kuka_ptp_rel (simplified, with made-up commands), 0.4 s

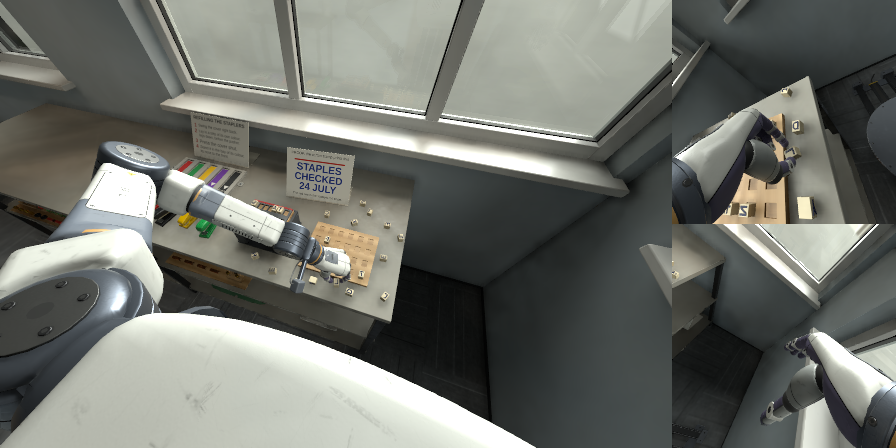R joints 16 141 -51 130 -37 8 156, 346 -471 304, 0 0 -100, 100 0 0, 96, tips 15 -12 123, 21 106 124, 4 106 125, -13 107 122, -28 104 102. L joints 73 54 -120 120 41 -23 21, 370 128 32, 0 0 -100, -38 93 0, 9, tips 15 -30 123, 15 -63 124, 7 -44 73, -10 -40 65, -21 -40 59. Torso joints 751. Base. Head 22 53. Camera 119 28 674, 56 23 -80, 38 -93 0

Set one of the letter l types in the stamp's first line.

L: PTP_REL {A1 -1.30, A2 -0.42, A3 0.30, A4 -1.16, A5 -0.93, A6 0.61, A7 0.18}
L: GRIP(9.9)
L: SET_thumb({thumb_x -0.8, thumb_y 5.0, thumb_z 1.5})
L: SET_index({index_x -1.0, index_y -5.5, index_z 1.1})
L: SET_middle({middle_x 0.1, middle_y -0.3, middle_z -0.1})
L: SET_ring({ring_x -0.2, ring_y -0.1, ring_z 2.2})
L: SET_little({little_x -0.4, little_y 0.4, little_z 1.4})
